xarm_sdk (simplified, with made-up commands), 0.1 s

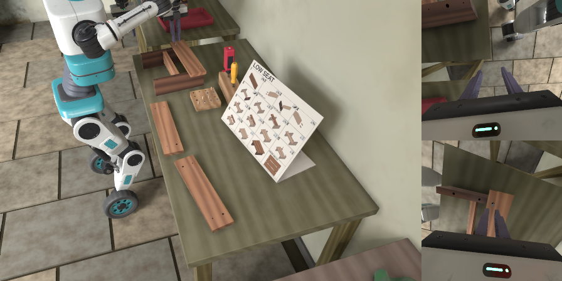R 499 67 146, 1 0 -100, 100 0 1, 16. L 297 282 117, 0 0 -100, -100 8 0, 56. Base. Camera -66 -1476 998, 32 64 -70, 90 -44 0
right.set_servo_cartesian([498.9, 66.6, 146.2, 179.7, -0.1, 90.0])
right.set_gripper_position(109)
left.set_servo_cartesian([297.4, 281.9, 117.1, 180.0, 0.1, -94.6])
left.set_gripper_position(369)
base.move(0.0, 0.0, 0.0)

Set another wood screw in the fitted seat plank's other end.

right.set_servo_cartesian([494.9, 18.9, 149.6, 179.9, 0.0, 90.0])
left.set_servo_cartesian([297.7, 281.4, 117.5, 180.0, 0.1, -94.6])
base.move(0.1, 0.0, 0.0)
